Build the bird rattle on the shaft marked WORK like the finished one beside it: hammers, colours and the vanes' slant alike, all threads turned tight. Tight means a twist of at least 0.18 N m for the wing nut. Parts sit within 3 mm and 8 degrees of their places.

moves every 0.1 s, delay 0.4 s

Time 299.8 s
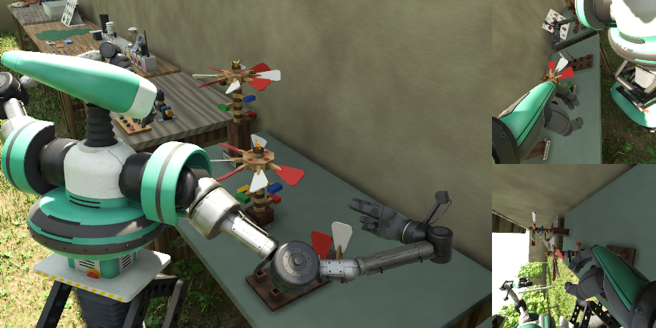C529 R564658470410481540527549583026t515527624i524567625m506568625r490540566l478539560e518657414 L413628552493600498409494542024t515473624i524434626m506434626r490460566l479461559e319602548

R489539504511506488500 L496537544488475497500
R493526503508504492500 L499535542491480497500
R497512502 L501527534494486497500
L502517523496491498500
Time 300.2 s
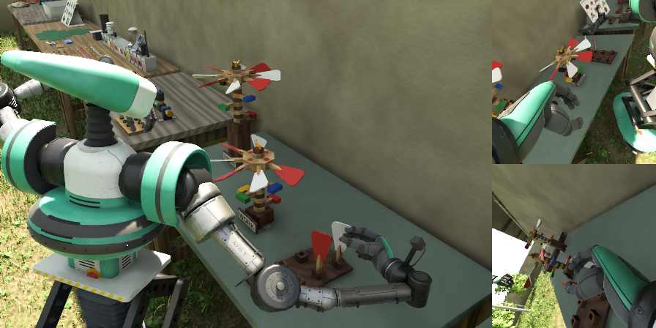C529 R560683470414495550549516586026t515527624i524567625m506568625r490540566l478539560e508670414 L409640564497597474400498502024t515473624i524434626m506434626r490460566l479461559e312609546

L501508511
hold
hold
hold
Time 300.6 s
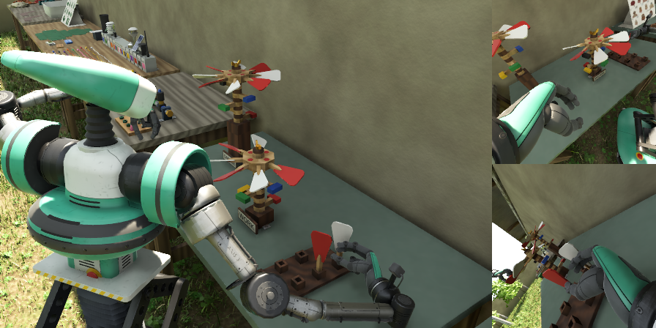C529 R557696472417500556556500583026t515527624i524567625m506568625r490540566l478539560e504677417 L409654581511591460404499472024t515473624i524434626m506434626r490460566l479461559e313615547

hold
R489501503500502500500
R479502506500503500500
R476502509 L500499499
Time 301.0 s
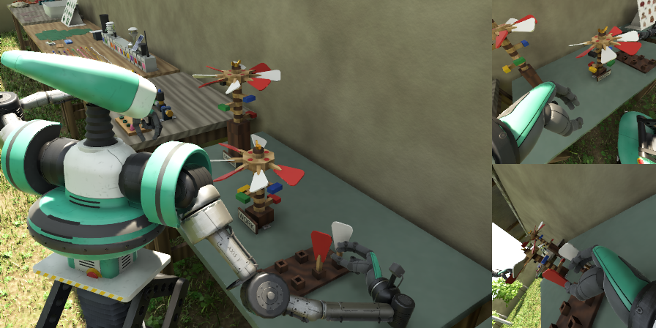C529 R557695472417500555555500583026t515527624i524567625m506568625r490540566l478539560e504677417 L410656584513590459405499469024t515473624i524434626m506434626r490460566l479461559e313616548

R481500510
R489500507
hold
hold
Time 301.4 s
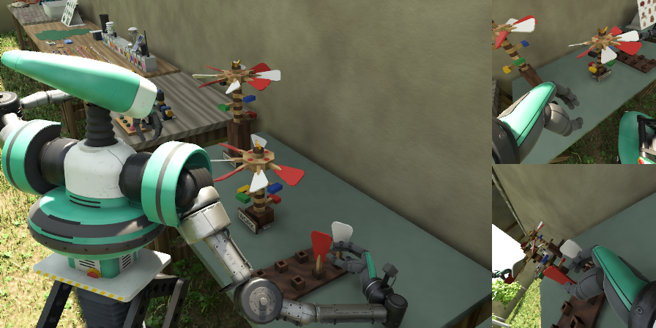C529 R551696474418500558558500582026t515527624i524567625m506568625r490540566l478539560e496681414 L410656584513590459405499469024t515473624i524434626m506434626r490460566l479461559e313616548

Rt500503500i500498500m500497500
Rt500505500i500495500m500495500
Rt500505500m500495500
Rt500504500i500495500m500495500
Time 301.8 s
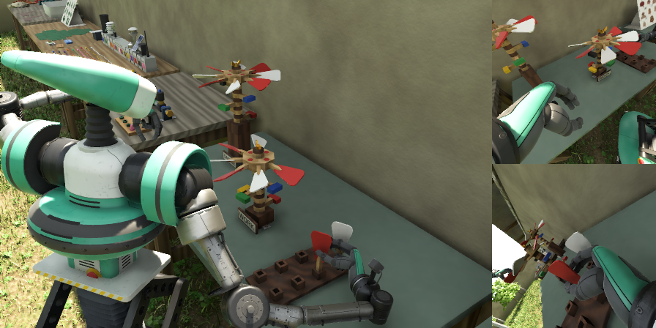C529 R547696476418500558558500582026t515527624i524567625m506568625r490540566l478539560e493682413 L410656584513591459405499469024t515473624i524434626m506434626r490460566l479461559e313615548

Rt500504500i500495500m500495500
Rt500504500i500495500m500495500
Rt500504500i500495500m500495500
Rt500504500i500495500m500495500
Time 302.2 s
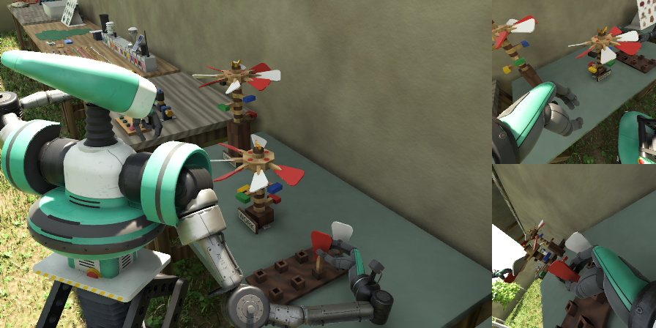C529 R547696476418500558558500582016t515531624i524563625m506562625r490540566l478539560e493682413 L410656584513591459405499469024t515473624i524434626m506434626r490460566l479461559e313615548

Rt500504500i500495500m500495500
Rt500504500i500495500m500494500
Ri500495500
Rt500505498i499498499m500498498l500500499
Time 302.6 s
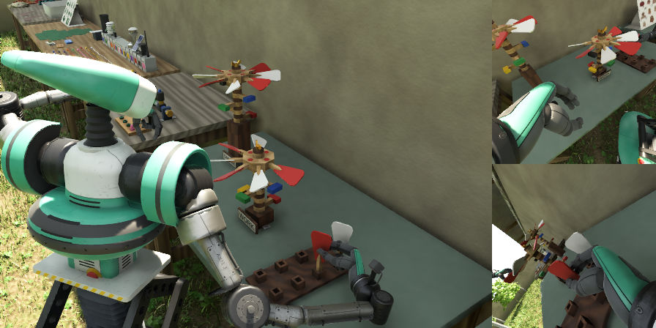C529 R547696476418500558558500582007t515535624i524557625m506557626r490540566l478539560e493682413 L410656584513591459405499469024t515473624i524434626m506434626r490460566l479461559e313615548

R500498500t501510496i498497498m499497497r500500497l501500497
R500495500t501515494i498496497m499495496
R500492500t501513496r500500497
R499489500i499494498m500493497r500500497l501500497e499496493
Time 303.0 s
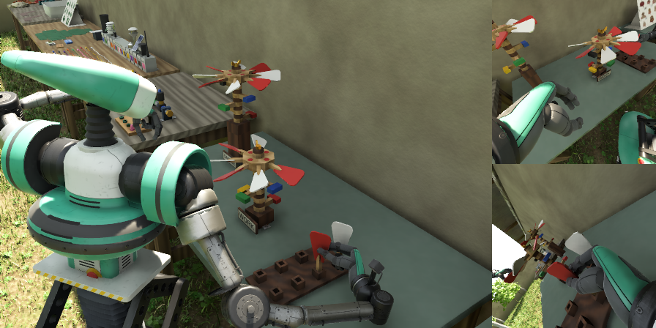C529 R547696476418500558558500582001t515537625i524553626m506553627r490540566l478539560e493682413 L410656584513591459405499469024t515473624i524434626m506434626r490460566l479461559e313615548

R499486500
R500484500r500500497
R500484500r500500497l500500498
R500490500
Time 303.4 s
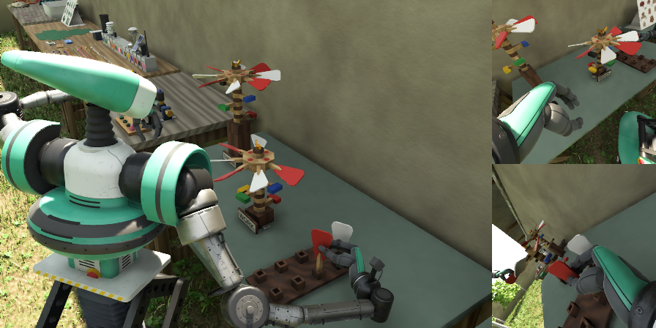C529 R547694476418500558558500582000t515539624i523554625m506554625r490540563l479539557e493682413 L410656584513591459405499469024t515473624i524434626m506434626r490460566l479461559e313615548

R500496500500500500500
Rr500501498l500501498
hold
R499498500
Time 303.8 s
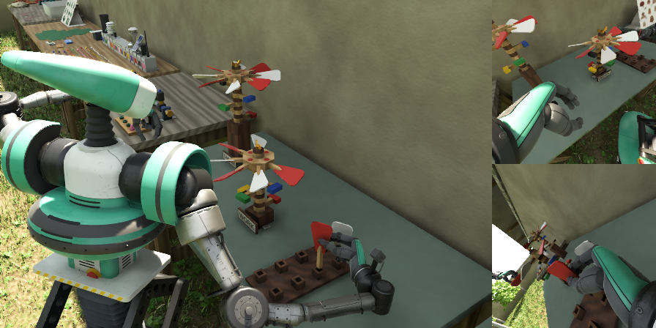C529 R547687476418500558558500582000t515539624i524553625m507553625r490540559l479539554e492680410 L410656584513591459405499469024t515473624i524434626m506434626r490460566l479461559e313616548

R493487502499499503500
R486473505498498506500r499501499l500501499
R481459509497497510500
R478451513496496513500
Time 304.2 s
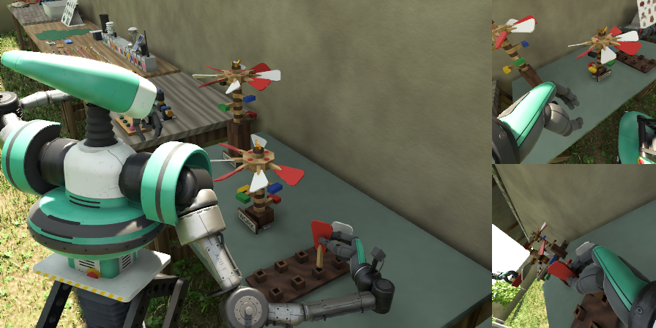C529 R547687476418500558558500582000t515539624i524553625m507553625r490541557l479540552e492680410 L410656584513591459405499469024t515473624i524434626m506434626r490460566l479461559e313616548

R480448520495495516500r500502499l500501500e500490488
R484449527494495519500e509487492
R490453535493494521500e520486499
R496458541493492523500e529485506
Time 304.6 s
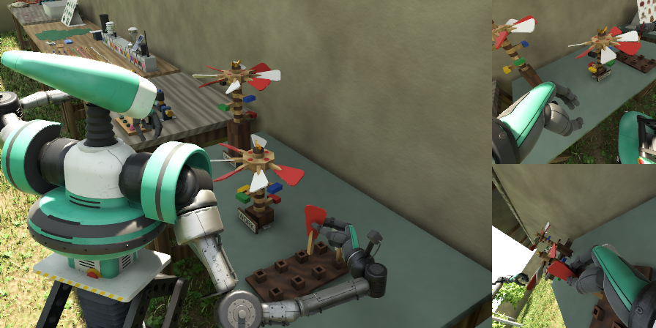C529 R541674479417493555554509583000t515539624i524553625m507553625r490542556l478541551e489679407 L410656584513591459405499469024t515473624i524434626m506434626r490460566l479461559e314616548

R502464547491491524500e537484514
R507470552490492524500e538490526
R511476555489492523500e536497539
R514481557489491523500e534500549
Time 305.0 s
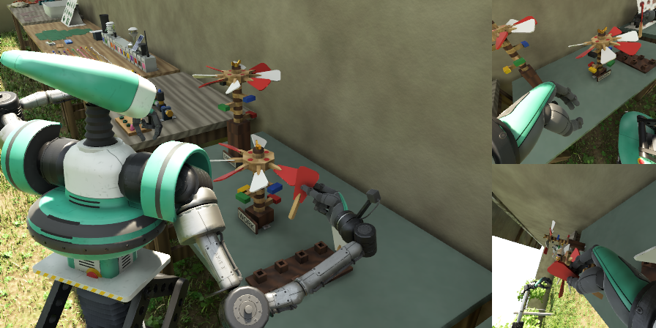C529 R536652492417474549541530586000t515539624i524553625m507553625r490543556l478542551e492674403 L410656584513591459405499469024t515473624i524434626m506434626r490460566l479461559e313615548

R516487558488491521500e532497554
R517492558487491519500e530489553
R517496556487492516500e528481550
R517500553487492514500e522480551
